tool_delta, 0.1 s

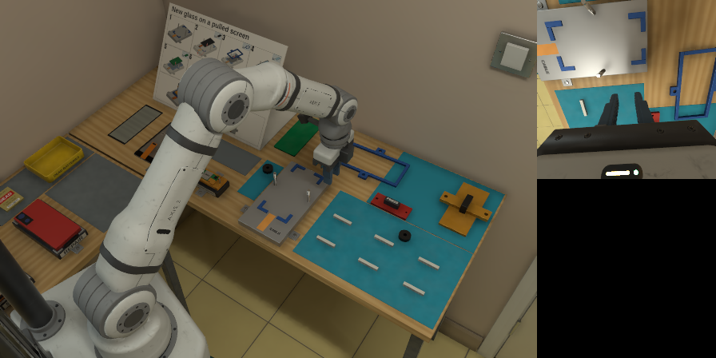R 115 966 864, 0 100 1, 58 0 82, 26. Camera 1063, -3 75 66, 100 4 0

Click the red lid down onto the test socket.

R450523500500499500500
